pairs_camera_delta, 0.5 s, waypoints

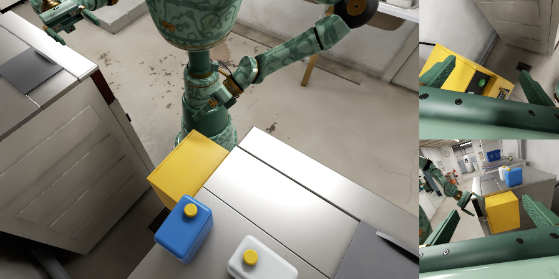R -394 -329 754, 73 59 -33, -68 64 -35, 110. L -26 -88 827, -73 57 38, 24 -31 92, 110. Camera 1774, -5 -53 -85

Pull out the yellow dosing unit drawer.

R: position x=+0 y=+0 z=+0 | L: position x=+125 y=-1 z=+35 rotation rx=-14.3 ry=+22.1 rz=-18.3
